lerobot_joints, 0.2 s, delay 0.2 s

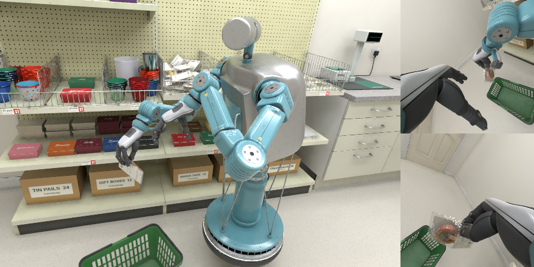R joints 61 -13 -41 69 13 -68 13, 628 114 789, 10 8 -99, 83 54 13, 0, tips 12 38 124, 22 48 125, 4 51 126. L joints 71 46 -40 138 53 -112 64, 468 201 929, 0 0 -100, -100 0 0, 96, tips 15 12 123, 21 -106 124, 4 -106 125. Torso joints 180. Camera 613 992 1354, -27 -85 -45, -96 26 6
{"right_j1.pos": 61.0, "right_j2.pos": -12.5, "right_j3.pos": -40.7, "right_j4.pos": 69.0, "right_j5.pos": 13.1, "right_j6.pos": -67.9, "right_j7.pos": 13.4, "right_grip.pos": 0, "right_thumb_x.pos": 12.2, "right_thumb_y.pos": 37.9, "right_thumb_z.pos": 124.0, "right_index_x.pos": 22.1, "right_index_y.pos": 47.9, "right_index_z.pos": 124.8, "right_middle_x.pos": 3.8, "right_middle_y.pos": 51.4, "right_middle_z.pos": 126.5, "left_j1.pos": 71.3, "left_j2.pos": 46.1, "left_j3.pos": -40.1, "left_j4.pos": 138.4, "left_j5.pos": 52.8, "left_j6.pos": -111.8, "left_j7.pos": 64.2, "left_grip.pos": 100, "left_thumb_x.pos": 15.2, "left_thumb_y.pos": 12.0, "left_thumb_z.pos": 123.1, "left_index_x.pos": 21.2, "left_index_y.pos": -105.7, "left_index_z.pos": 124.2, "left_middle_x.pos": 4.1, "left_middle_y.pos": -106.2, "left_middle_z.pos": 125.3, "t1.pos": 179.6}

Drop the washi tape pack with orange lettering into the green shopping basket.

{"right_j1.pos": 60.5, "right_j2.pos": -12.7, "right_j3.pos": -40.1, "right_j4.pos": 74.8, "right_j5.pos": 10.4, "right_j6.pos": -71.3, "right_j7.pos": 13.5, "right_grip.pos": 0, "right_thumb_x.pos": 16.3, "right_thumb_y.pos": 51.7, "right_thumb_z.pos": 119.5, "right_index_x.pos": 20.2, "right_index_y.pos": 39.4, "right_index_z.pos": 121.2, "right_middle_x.pos": 4.4, "right_middle_y.pos": 44.4, "right_middle_z.pos": 123.0, "left_j1.pos": 74.3, "left_j2.pos": 46.2, "left_j3.pos": -39.2, "left_j4.pos": 141.8, "left_j5.pos": 54.8, "left_j6.pos": -114.5, "left_j7.pos": 66.7, "left_grip.pos": 100, "left_thumb_x.pos": 15.2, "left_thumb_y.pos": 12.0, "left_thumb_z.pos": 123.1, "left_index_x.pos": 21.2, "left_index_y.pos": -105.7, "left_index_z.pos": 124.2, "left_middle_x.pos": 4.1, "left_middle_y.pos": -106.2, "left_middle_z.pos": 125.3, "t1.pos": 136.2}
